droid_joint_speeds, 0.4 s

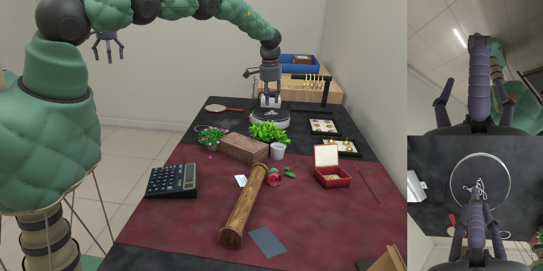R joints 42 64 -1 41 -18 55 25, 575 -673 99, 9 -9 -99, -86 -50 -4, 34. L joints -20 41 11 89 -25 50 38, 545 -2 234, 0 0 -100, 0 -100 0, 102. Torso joints 268. Camera -617 -648 477, 89 19 -42, 21 -98 0

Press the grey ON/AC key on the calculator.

[0.08, -0.90, 0.36, 1.00, -0.08, -0.42, 0.19, 0.64, 0.00, 0.00, 0.00, 0.00, 0.00, 0.00, 0.00, 0.00, 0.000]
